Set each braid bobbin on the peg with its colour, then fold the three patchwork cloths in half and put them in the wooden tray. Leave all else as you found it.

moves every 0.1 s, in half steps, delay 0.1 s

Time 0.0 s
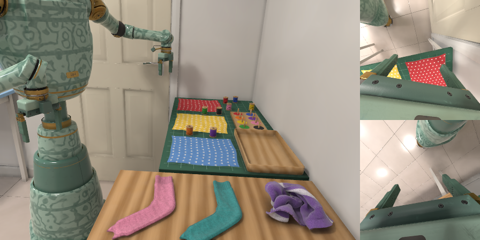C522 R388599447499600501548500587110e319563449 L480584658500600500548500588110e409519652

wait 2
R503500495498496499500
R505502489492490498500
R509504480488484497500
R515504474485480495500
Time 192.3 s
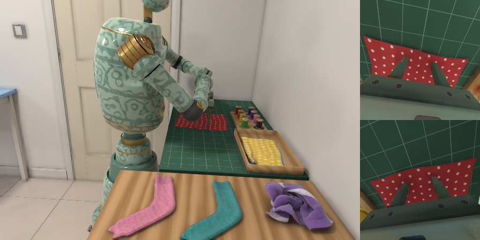C522 R532631563500600500401500511060e515588494 L539630610499600500599500489060e498566670

R498514500500500500500 L500512500
L500504500
hold
hold
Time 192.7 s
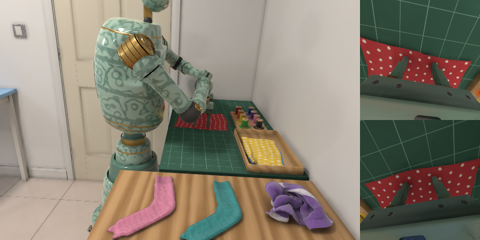C522 R532633563500600500401500510060e513590494 L539633610500600500599500489060e497567669

hold
hold
hold
L500498498
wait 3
R500500500 L500502500
R500504500 L500504500
R500506500 L498504500
R498506500 L498504500
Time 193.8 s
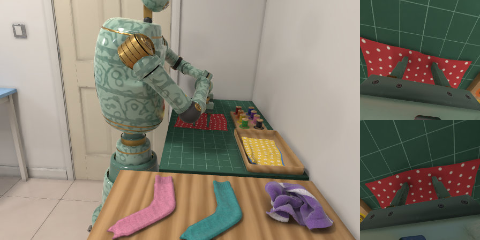C522 R532634563500600500401500510060e513590494 L539633610500600500599500489060e497567669

R498504500 L500506500
R500506500 L500506500
L500506500
hold
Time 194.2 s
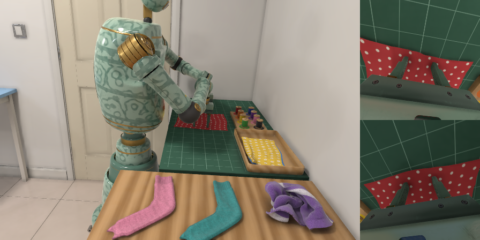C522 R532634563500600500401500510060e513590495 L539634610500600500599500489060e497568669

hold
L500506500500498502500
R498504500
hold
hold
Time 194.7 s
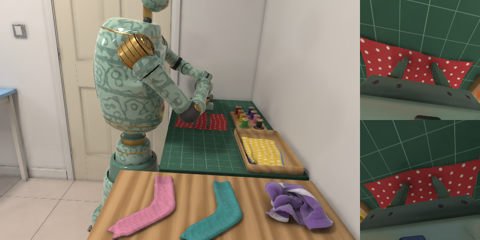C522 R532634563500600500401500511060e513590495 L539634610500600500599500490060e497568669

hold
L500504500
L500504500502500500500
R500506500
L500506500500500500500
hold
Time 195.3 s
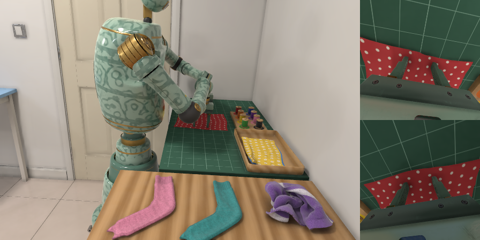C522 R532634563500600500401500511060e513590495 L539634610500600500599500490060e498568669

R498504500 L500504500
hold
hold
L500506500
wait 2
R500506500
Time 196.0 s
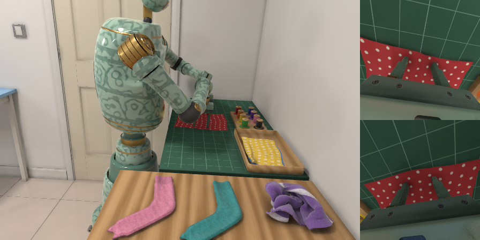C522 R532634563500600500401500510060e513590494 L539634610500600500599500490060e497568669

L500504500
R500506500500500502493 L500504500500500500494
hold
R498504500 L500506500
hold
R498504500500500500494 L500506500500500500493
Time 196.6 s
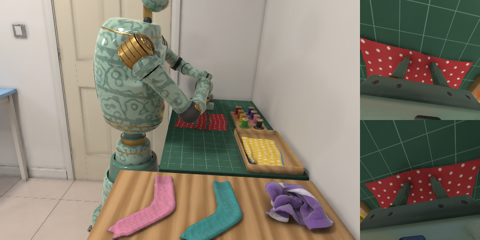C522 R533634563499600500401500511053e513590495 L539634610500600500599500490054e497568669

R498506500 L500504500
hold
R498506500
R498506500500500502494 L500506500500500500494
R498504500
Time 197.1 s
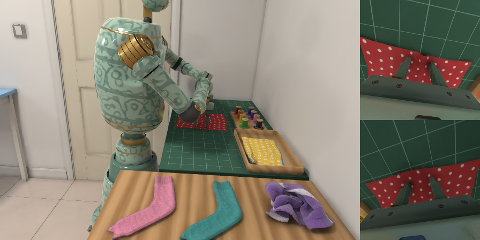C522 R533634563500600500401500511047e513590495 L539634610500600500599500490048e497568669

hold
R498506500
R498506500500500500494 L498504502500500500493
hold
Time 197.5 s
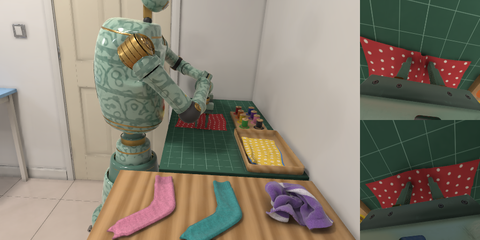C522 R533634563500600500401500511036e513590495 L539634610500600500599500490036e497568669

hold
L500506500
R498504500500500502493 L500506500500500500494
hold
R498506500
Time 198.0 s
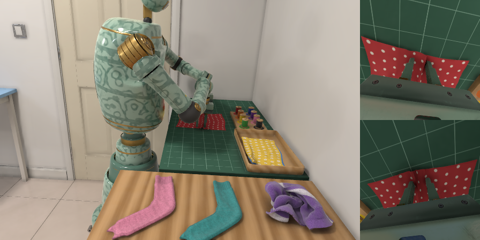C522 R532634563499600500401499511029e513590495 L539634610500600500599500490030e497568669

R498506500 L500504502
R498506500500500500494 L500504502502500500493
hold
L500506500
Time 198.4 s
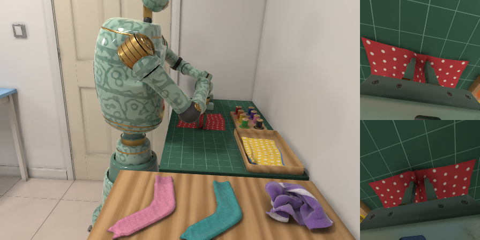C522 R532634563500600500401500511024e513590495 L539634610500600500599500490024e497568669

hold
R498504500500500502494 L500506502500500500494
hold
R500506500
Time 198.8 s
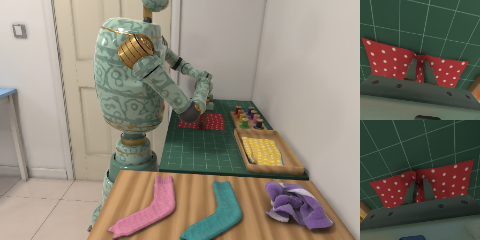C522 R532634563499600500401499511018e513590495 L539634610500600500599500489019e497568669

L500504502
R498506500500500500494 L500504502500500500493
L500506500
hold
hold
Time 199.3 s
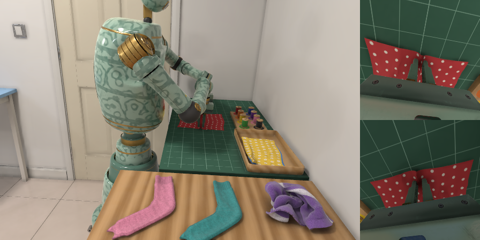C522 R532634563500600500401500511012e513590495 L539634610500600500599500489012e497568669

R498504500500500502494 L500506500500500500494
R498506500500500502494 L500504502500500500494
R500506500500500500495 L500504502
L500506502
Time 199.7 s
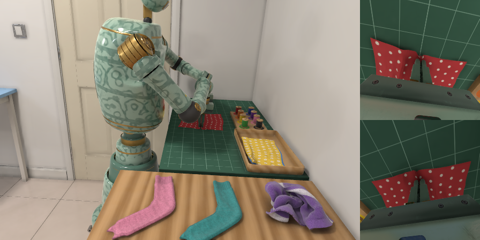C522 R532634563499600500401499511003e513590495 L539634610500600500599500489003e497568669

hold
hold
hold
hold
R500504498
hold
hold
R500506498 L500504502
hold
L500506502
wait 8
L500504502
hold
L500506502
hold
hold
hold
hold
hold
hold
hold
L500504502
hold
L500506502
hold
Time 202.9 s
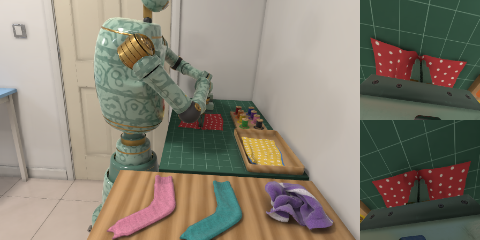C522 R532634563499600500401499511002e513590495 L539634610500600500599500490003e497568669

hold
hold
hold
hold
hold
hold
L500504502
hold
L500506502
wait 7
L500504502
hold
hold
hold
hold
hold
L500500500
hold
hold
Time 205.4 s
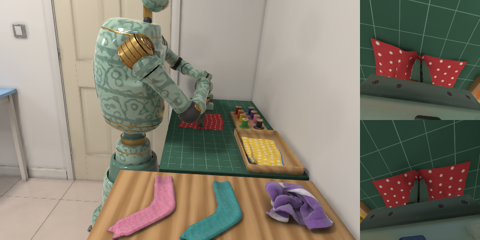C522 R532634563499600500401499511002e513590495 L539634610500600500599500490003e497568669

hold
L500500500500500500507
hold
hold
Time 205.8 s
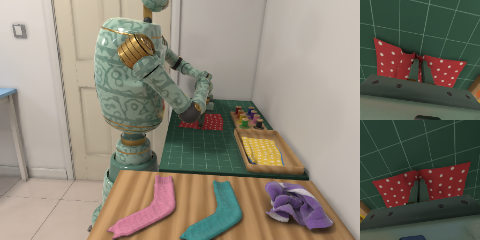C522 R532634563499600500401499511002e513590495 L539634610500600500599500490009e497568669

hold
L500500500500500500495
hold
hold
hold
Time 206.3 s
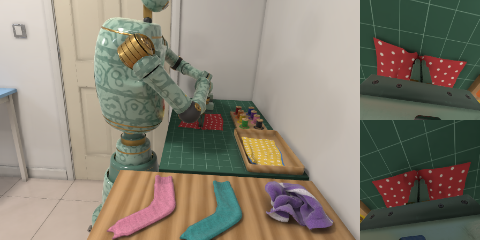C522 R532634563499600500401499511002e513590495 L539634610500600499599500490002e497568669

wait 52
L500502502
hold
hold
R500498498 L500496502502500500500
R500488498 L500490502
R500474496 L502476500
R500460494 L502462498
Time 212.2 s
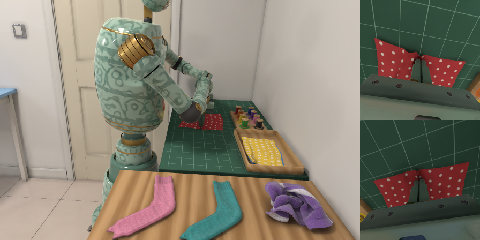C522 R532633563499600500401499511002e513589494 L539633610500600500599500490002e498567669

R500450494500498500500 L500450496
R502444494 L502444496
R502440494 L502440494
R502438492 L502440494
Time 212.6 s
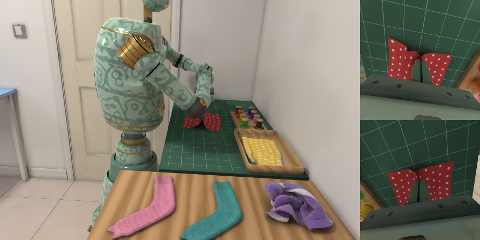C522 R533622562500600501401500510002e518584493 L540622609500600500599500490002e500563670

R500440490e534458492 L502442492
R503442486e531458490 L503444488502500502500
R505444480e531454484 L505444482
R505446476e535442474 L505446476
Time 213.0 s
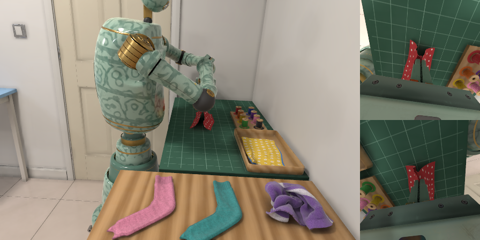C522 R534609560500600501401500510002e526576491 L540610607500600500599500490002e504559670

R505448470e538436468 L505448472
R508452466 L508452468
R508458460498500500500 L510458462500500498500
R510464456498500498500 L510466458
